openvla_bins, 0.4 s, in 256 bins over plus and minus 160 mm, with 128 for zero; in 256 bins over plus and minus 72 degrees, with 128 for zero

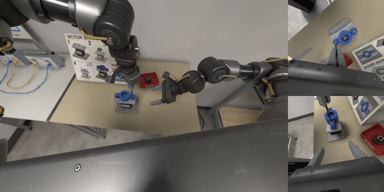R 49 2 550, -73 28 63, 11 -85 51, 78. L -63 -44 496, 0 52 86, -61 -68 41, 5. Base. Head -8 59. Camera 1466, 0 -51 -86

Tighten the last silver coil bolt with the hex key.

128 128 128 128 128 128 181 128 130 132 128 129 130 0 128 128 128 128 128
